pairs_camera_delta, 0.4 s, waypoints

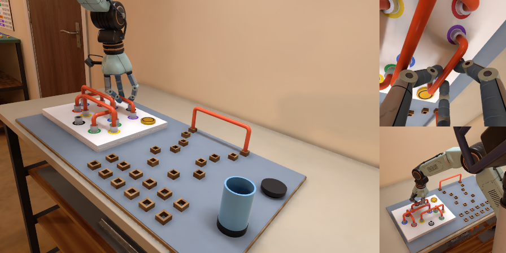R -223 -93 850, 1 86 51, 65 -39 65, 24, tips 0 -8 146, 20 15 147, -21 15 147. Base. Camera 362, 9 -91 -40

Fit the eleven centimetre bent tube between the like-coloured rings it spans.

position x=+4 y=-13 z=-2 rotation rx=-0.9 ry=-0.4 rz=+0.8 grip=+11 thumb thumb_x=+0 thumb_y=-10 thumb_z=+0 index index_x=+6 index_y=+3 index_z=+0 middle middle_x=-6 middle_y=+3 middle_z=+0 | base forward=+0 left=+0 turn_left=+0.0
